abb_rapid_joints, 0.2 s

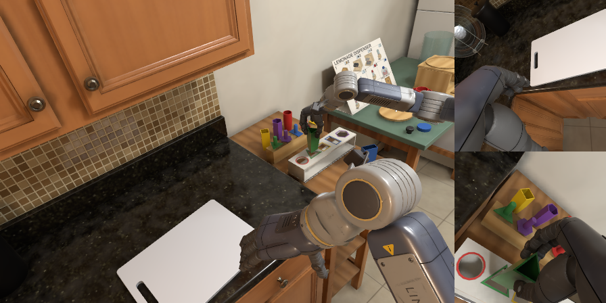R joints 54 70 -65 85 39 -87 46, 587 -369 160, -1 0 -100, 88 -48 0, 26, tips 16 22 124, 24 64 126, 6 60 125, -10 42 57, -22 42 51. L joints 58 93 -51 99 75 -99 35, 497 275 336, 0 0 -100, -100 0 0, 96, tips 15 12 123, 21 -106 124, 4 -106 125, -13 -107 122, -28 -104 102. Torso joints 621. Base. Camera 401 558 795, 41 -70 -59, -90 -41 -15
T_ROB_R: MoveAbsJ [54.3,70.4,-65.4,85.2,38.7,-86.6,46.4], vmax, fine, tool0;
T_ROB_R: g_MoveTo 25.7;
T_ROB_R: Set_thumb [15.6,21.6,124.2];
T_ROB_R: Set_index [24.0,64.3,125.6];
T_ROB_R: Set_middle [6.5,60.4,125.4];
T_ROB_R: Set_ring [-9.7,41.6,56.6];
T_ROB_R: Set_little [-21.8,41.6,50.9];
T_ROB_L: MoveAbsJ [58.4,93.0,-51.3,98.9,75.2,-98.6,34.7], vmax, fine, tool0;
T_ROB_L: g_MoveTo 96.0;
T_ROB_L: Set_thumb [15.1,12.0,123.1];
T_ROB_L: Set_index [21.1,-105.7,124.2];
T_ROB_L: Set_middle [4.0,-106.2,125.3];
T_ROB_L: Set_ring [-12.5,-106.9,121.5];
T_ROB_L: Set_little [-28.1,-104.4,102.2];
Set_torso [621.1];
Set_base [0.0,0.0,0.0];

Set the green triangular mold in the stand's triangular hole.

T_ROB_R: MoveAbsJ [54.4,69.8,-65.8,85.3,38.0,-86.0,46.6], vmax, fine, tool0;
T_ROB_R: g_MoveTo 10.5;
T_ROB_R: Set_thumb [15.2,32.2,122.3];
T_ROB_R: Set_index [23.4,58.3,123.6];
T_ROB_R: Set_middle [6.4,55.3,123.2];
T_ROB_R: Set_ring [-10.6,42.3,55.9];
T_ROB_R: Set_little [-21.5,41.7,50.7];
T_ROB_L: MoveAbsJ [58.4,93.0,-51.3,98.8,75.2,-98.5,34.6], vmax, fine, tool0;
Set_base [0.1,0.1,0.0];
